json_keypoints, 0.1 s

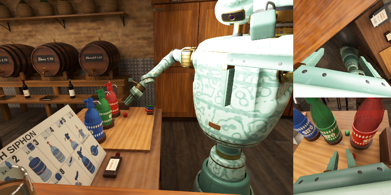R 306 -557 133, 70 -21 -68, -29 -96 0, 24. L 464 282 409, 0 0 -100, 0 -100 0, 110. Base. Camera 775 401 531, -52 -79 -33, -83 56 -4
{"right": {"points": [222.5, -531.6, 214.8, 312.7, -535.9, 132.8, 300.1, -578.3, 133.0]}, "left": {"points": [463.5, 281.8, 529.2, 464.0, 216.9, 409.2, 464.1, 346.9, 409.2]}, "base": [0.0, 0.0, 0.000]}

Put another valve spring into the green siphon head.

{"right": {"points": [256.6, -541.6, 181.6, 346.7, -545.9, 99.4, 334.0, -588.2, 99.5]}, "left": {"points": [464.0, 281.6, 528.9, 464.4, 216.8, 408.8, 464.5, 346.8, 409.0]}}
